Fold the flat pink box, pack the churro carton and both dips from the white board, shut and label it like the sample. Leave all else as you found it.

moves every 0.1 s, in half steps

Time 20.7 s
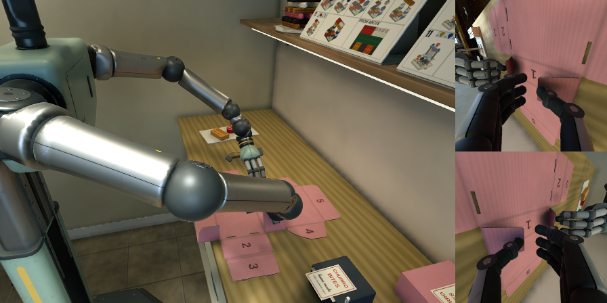C530 R538661437494566575477426563020t500477647i523515646m500515646r477515646e486575343 L529663471524566429497574568016t500518645i523484646m500484646r477484646e445575536

R481418440499500504500t500504498 L459418546499500504500t500499500
R481458417499500507500t500504498 L447458568498502506500e464464546
R479494397498500509500t500504499 L439494584498502509500e458480541
R476512390498498509500 L437510590497500510500e459492536
R475512392500498510500 L434512588497500510500e458490531
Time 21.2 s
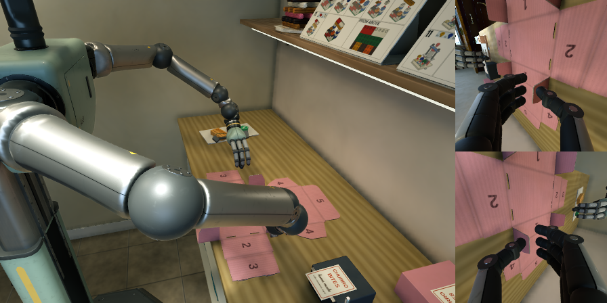C530 R532655411490567574481426564016t500482645i523515646m500515646r477515646e480566324 L514656492520567428491574566015t500517645i523484646m500484646r477484646e432565550

R474514391499500512500 L431514588498500509500
R472518392498500509500 L434520588498502509500
R473536398498500506500 L438536583498502509500
R475558412498500506500 L443556570
R479578426 L450576560
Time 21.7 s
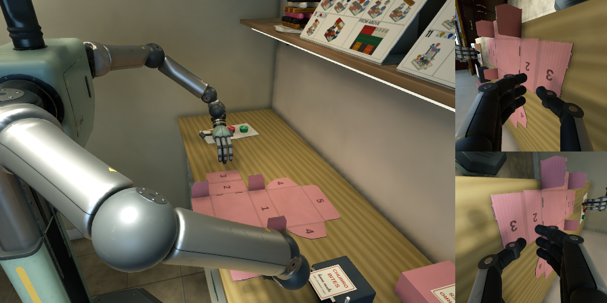C530 R525666385485567573487426565015t500483645i523515646m500515646r477515646e473567313 L498667514515567427487574566015t500517645i523484646m500484646r477484646e423567556

R482576445 L462578546
R488546473 L478546521
L492512504
R497496500
hold
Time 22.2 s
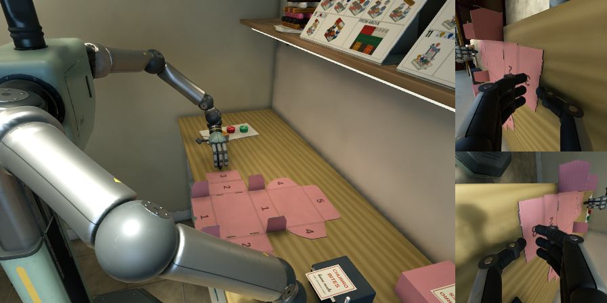C530 R524674379485567573487426566015t500483645i523515646m500515646r477515646e472573314 L494675519515567427487574566015t500517645i523484646m500484646r477484646e422572556

hold
hold
L498498499
R497498500
L497496498
hold
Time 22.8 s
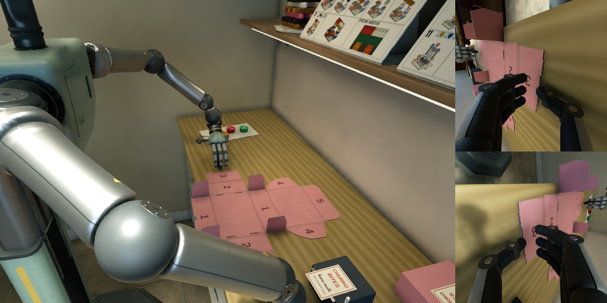C530 R524674379485567573487426566015t500483645i523515646m500515646r477515646e472573314 L494675518515567427487574566015t500517645i523484646m500484646r477484646e422572556

hold
R500510503 L501508498
R503520510 L505516494499500502500
R500516520 L505512481
R495502526 L505502474
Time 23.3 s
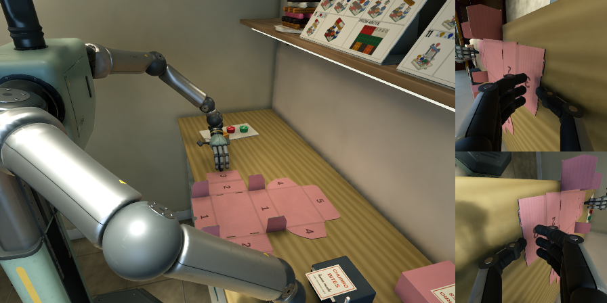C530 R524677382485567573487426566014t500484645i523515646m500515646r477515646e473575316 L495678516514567427487575565015t500517645i523484646m500484646r477484646e424574554

R492498519t500499500 L500500480
R494496511 L499496489t500501500
R494488511 L499488489
R494476511e507484501 L500476487
R495460516 L504460482t500497499
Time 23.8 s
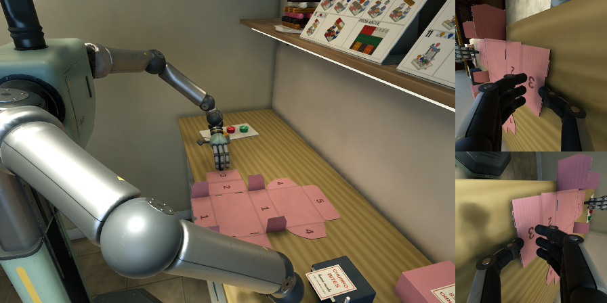C530 R524674384485568572487426566020t500478646i523515646m500515646r477515646e473573315 L496674514514567428486574566020t500522646i523484646m500484646r477484646e423572555

R493452522t500505499 L504452475
R490454533 L504452465t500493498
R488460541t500509498 L506460457t500491498e503480500
R487470553t500510498 L507470445t500490497
R484480563t500511498 L510482435t500490498
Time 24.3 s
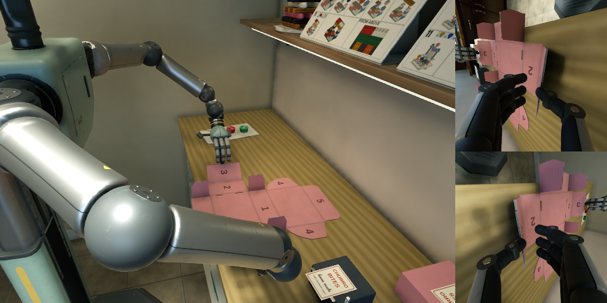C530 R522662391486568572486427567012t500486643i523515646m500515646r477515646e473566312 L497663507515568428487573567012t500513642i523484646m500484646r477484646e421565557

R484496566 L510498435t500495500
R488506551 L508506451t500502503
R495508514t500492504 L499508489t500508505
R504512472t500487506 L491510528t500513506
R508522451t500484507 L487520546t500516507
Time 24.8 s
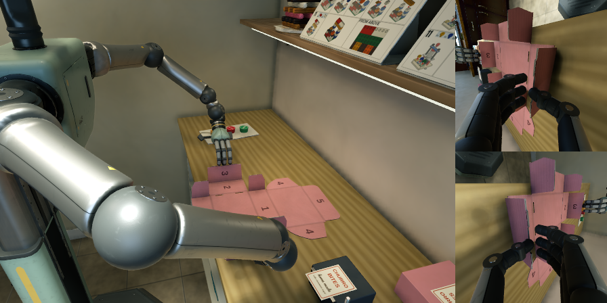C530 R521662395485567573486426565003t500495640i523515646m500515646r477515646e473567314 L498663504515567427487575565004t500505640i523484646m500484646r477484646e422566556

R507522452t500482507 L488522544t500518507
R505484468t500479508 L491486531t500520507
R500440490t500479507 L497442513t500521507
R493422525493500499500t500490503e499450492 L518422486500498497500t500509503e492460507
R480436558482500496500t500502499 L536430467501494493500t500498499
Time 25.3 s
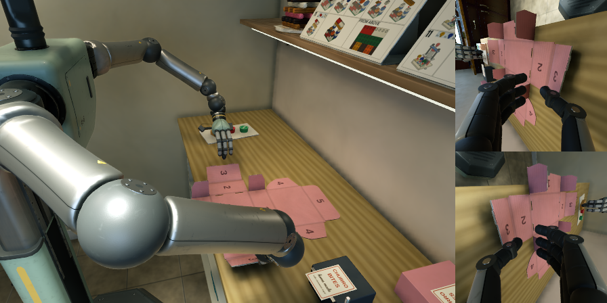C530 R522652393486570570486428568022t500476647i523515646m500515646r477515646e471561310 L500653507516566427487575565022t500524647i523484646m500484646r477484646e419561559

R476470586472498493500t500506498 L560460458501492488500t500494498
R476500596468498493500t500506498 L579490460500490487500t500494498
R478512602463500492500 L592504457498488486500
R480516601462500493500e559476610 L589506460499486484500
R474514602462500493500e558474627 L586502458498486483500
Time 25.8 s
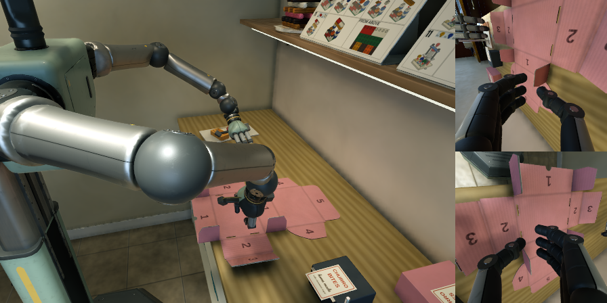C530 R516654419490589544482455587016t500482645i523515646m500515646r477515646e483554328 L523651495532563429490576564016t500518645i523484646m500484646r477484646e428565553

R473512600463500492500e548482644 L583502458498486483500
R473512600463500492500e538488654 L583504458501486483500
R475518597463500492500e524494668 L580514459501488483500
R480536588466500491500 L565540462500490487500
R482558575468498493500 L543570468501492493500
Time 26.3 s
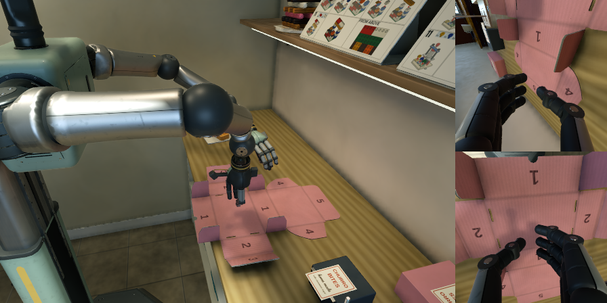C530 R511660442497599515481484597016t500482645i523515646m500515646r477515646e491551369 L543655486546558432493578562016t500518645i523484646m500484646r477484646e439574542

R485580552474498495500 L521590476
R488586531481500495500 L506590482
R493576509491500495500 L497554488
R497556500 L496516492
R498526496 L497498498
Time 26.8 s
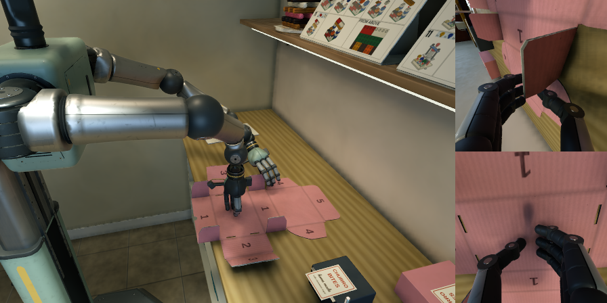C530 R509678450500600500480500598015t500482644i523515646m500515646r477515646e486565392 L546671482548557433493578562016t500518645i523484646m500484646r477484646e444586532

R497520498
Rm500501501 L502502501500500500500
Rt500501500m500500501
Rt500505499i500498500m500498500r500498500 L498500499
Rt500509497i500496499m500496499r500496499 L479500491
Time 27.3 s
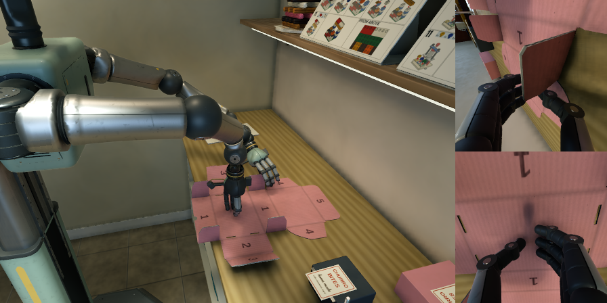C530 R509679450500600500480500598015t500482644i523515646m500515646r477515646e486565393 L545672482548557433493578562016t500518645i523484646m500484646r477484646e444587532

Rt500511497 L461496488500500497500
L460480489500504497500
Rt500505499 L463466489499508502500e487468530
Rt500501500i500501501m500501501r500501501e498504506 L460462486500510503500
Rt500498502i500503502m500503502r500503502 L455466486500512503500
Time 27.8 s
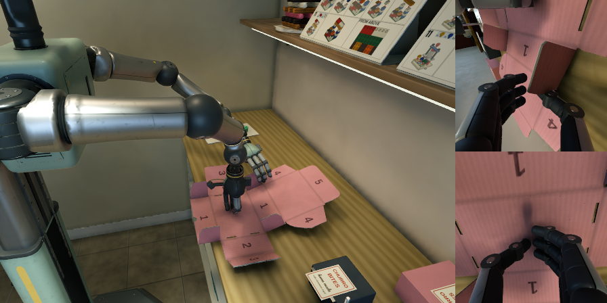C530 R508679451500600501479499598002t500491641i523510644m500510644r477510644e486565393 L536665480546556431498578562016t500518645i523484646m500484646r477484646e438581541

Rt500496502 L451472487499512502500
Rt500495502i500504502m500504502r500504502 L447478487499512502500t500499499
L445486485500512503500
Rt500494502i500505502m500505502 L445492485500512503500
Rt500494503r500505502 L445500485499512504500
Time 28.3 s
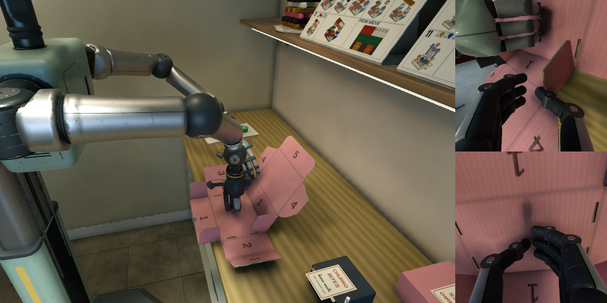C530 R508679451500600501479499598002t500490642i523510644m500510644r477510644e486564393 L523659477538556427505578562014t500515644i523484646m500484646r477484646e433575548

Rt500493503 L443508486499512504500t500502501
L444514487499512502500
L447512487499510502500t500504502
L448478485499506504500t500505502e480476520
L442442483498504506500t500506502
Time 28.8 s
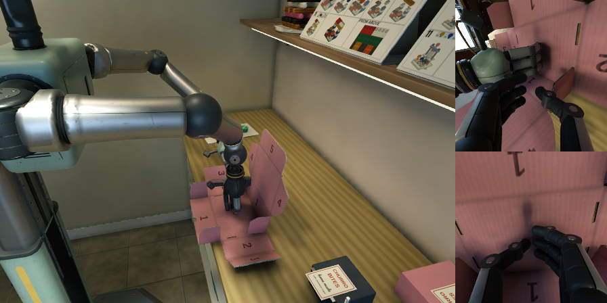C530 R508679451500600501479499598003t500490642i523510644m500511644r477511644e486564393 L509657474531557424508578562015t500517645i523484646m500484646r477484646e427572552

L424450481495502509500
L398480478493500515500t500501500
L390500478492500517500t500499500
L389504477492502517500e450498522
L389504477492502517500e452496519
